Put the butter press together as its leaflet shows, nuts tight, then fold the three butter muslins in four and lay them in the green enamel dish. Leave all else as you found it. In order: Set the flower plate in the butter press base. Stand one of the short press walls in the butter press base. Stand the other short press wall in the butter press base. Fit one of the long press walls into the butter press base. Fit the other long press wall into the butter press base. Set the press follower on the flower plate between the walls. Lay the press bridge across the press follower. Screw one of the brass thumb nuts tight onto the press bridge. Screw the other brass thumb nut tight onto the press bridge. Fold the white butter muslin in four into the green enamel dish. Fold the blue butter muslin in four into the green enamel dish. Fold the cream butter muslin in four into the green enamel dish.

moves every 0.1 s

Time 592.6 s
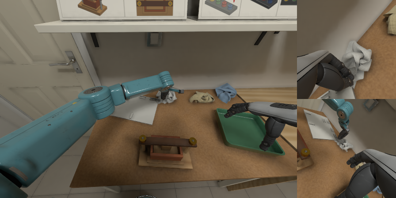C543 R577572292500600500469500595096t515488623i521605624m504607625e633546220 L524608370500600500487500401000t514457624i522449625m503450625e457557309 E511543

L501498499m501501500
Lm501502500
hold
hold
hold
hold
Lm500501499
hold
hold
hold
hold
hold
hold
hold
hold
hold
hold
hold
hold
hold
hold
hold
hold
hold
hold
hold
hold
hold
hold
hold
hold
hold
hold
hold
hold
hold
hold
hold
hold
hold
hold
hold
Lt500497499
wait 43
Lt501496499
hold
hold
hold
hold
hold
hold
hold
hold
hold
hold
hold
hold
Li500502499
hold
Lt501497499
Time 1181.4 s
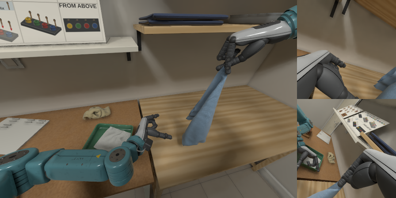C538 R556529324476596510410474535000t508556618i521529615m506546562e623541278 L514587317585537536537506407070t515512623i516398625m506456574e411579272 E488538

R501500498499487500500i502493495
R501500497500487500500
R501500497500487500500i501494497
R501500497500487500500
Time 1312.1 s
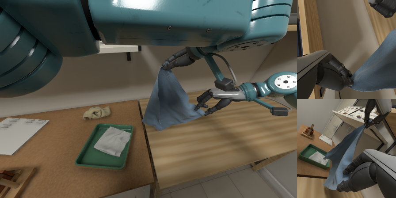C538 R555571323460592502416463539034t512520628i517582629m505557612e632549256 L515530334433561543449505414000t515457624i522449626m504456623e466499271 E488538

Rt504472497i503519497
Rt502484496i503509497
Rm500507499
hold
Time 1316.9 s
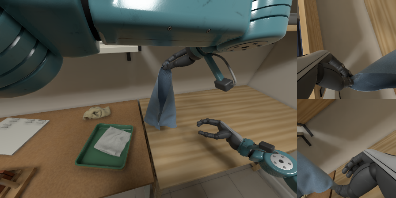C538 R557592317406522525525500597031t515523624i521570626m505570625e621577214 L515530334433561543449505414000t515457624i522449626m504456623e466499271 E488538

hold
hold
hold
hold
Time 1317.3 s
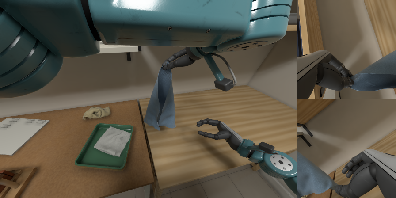C538 R557592317406521525525500597031t515523624i521570626m505570625e621577214 L515530334433561543449505414000t515457624i522449626m504456623e466499271 E488538

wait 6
R497501500500500501500t500503500i500497500m500498500 L499500501
R493501500500501501500t500506500i500494500m500495500 L497501503
R489502500500502501500 L495503505
R486502500501502501500t500503500i500498500m500499500 L494504507
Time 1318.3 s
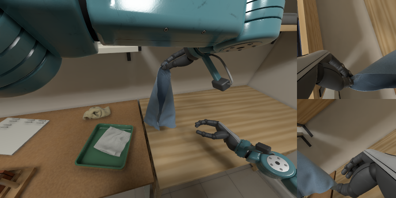C538 R555593317406520526527500596022t515528624i521565626m505566625e622576215 L514530335433561543449505414000t515457624i522449626m504456623e465499272 E488538

R481503500501503502500t501511497i500492498m500496499 L493504508
R478502500501503502500t500502500i500498500m500499500 L493505509e493507507
R477502500501503502500t501508498i500494498m500496499 L493505509e492509508
R477503500500504502500t499496501i500503500m499500500 L493504508e492509508
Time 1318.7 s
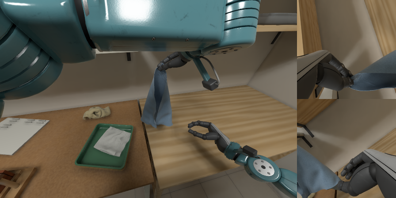C538 R546593317406517530531500595013t516534623i521560625m505563625e629568228 L511532339433561543449505414000t515457624i522449626m504456623e462502275 E488538

R477502500500504502500i500503501 L493503507
R478502500501504501500 L494504507
R478502501501504502500 L496503506
R477501501500504502500 L496503505
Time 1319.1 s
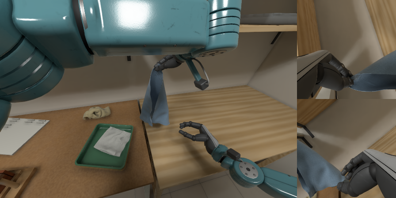C538 R536594317408514536537500593018t515531624i521563626m504563625e628571239 L509534342433561543449505414000t515457624i522449626m504456623e460504277 E488538

R476500500500504501500 L496502503
R476500499500505499500 L497502503
R477500499499505499500 L498501503
R477500500499505499500 L498501503e497505503
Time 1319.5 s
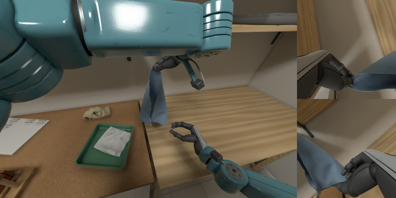C538 R526594318411514543544500590018t515530624i521563626m504563625e621584242 L507535343433561543449505414000t515457624i522449626m504456623e459504277 E488538

R476499500500506499500 L498501502e496507504
R476498500500506499500 L498501502e497507504
R477498500499505499500 L498501502
R478498500499505499500
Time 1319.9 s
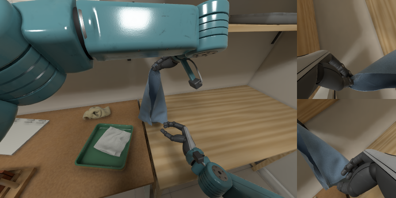C538 R517593318415516550551500586018t515530624i521563626m504563625e609598244 L507535344433561543449505414000t515457624i522449626m504456623e458507279 E488538

R480499500499504499500
R483499500500504500500
R488499501500503500500 L500500501
R492498501500502500500
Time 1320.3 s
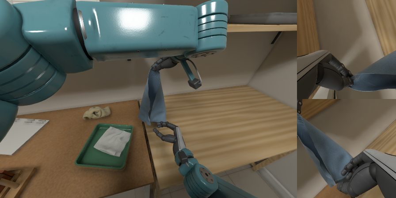C538 R509593318418517555556500583018t515530624i521563626m504563625e598606244 L506535345433561543449505414000t515457624i522449626m504456623e458507279 E488538

R495499500 L500501500
hold
hold
hold
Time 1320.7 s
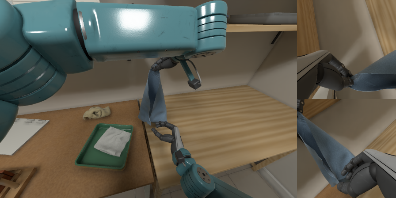C538 R508593318419517556557500582018t515530624i521563626m504563625e596607244 L506535345433561543449505414000t515457624i522449626m504456623e458507279 E488538

hold
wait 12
R498500501
R496500503
R493500505500500499500
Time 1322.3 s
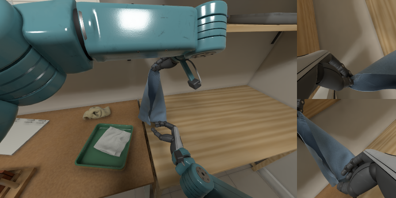C538 R507593319419517556557500582018t515530624i521563626m504563625e595607245 L506535345433561543449505414000t515457624i522449626m504456623e458507279 E488538

R491500506
R490499507
R490500507
R491500508
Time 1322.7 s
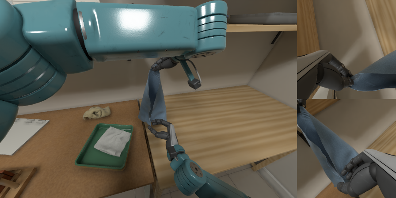C538 R503593322419517556557500582018t515530624i521563626m504563625e591609248 L506535345433561543449505414000t515457624i522449626m504456623e458507279 E488538

R492500508
R493500509
R494500509
R495500508
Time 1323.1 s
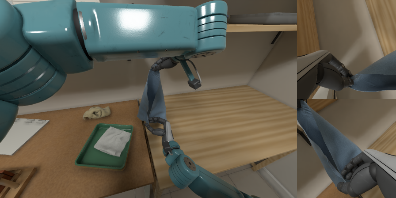C538 R500593325419517556557500582018t515530624i521563626m504563625e587610251 L506535345433561543449505414000t515457624i522449626m504456623e458507279 E488538

R497500506
R499500503500501500500
R500500501
hold
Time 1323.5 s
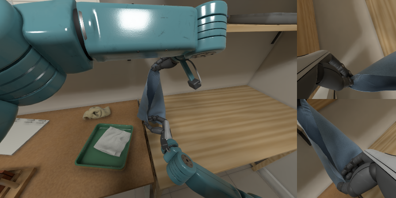C538 R499593327419517556557500582018t515530624i521563626m504563625e585611252 L506535345433561543449505414000t515457624i522449626m504456623e458507279 E488538

hold
hold
hold
hold
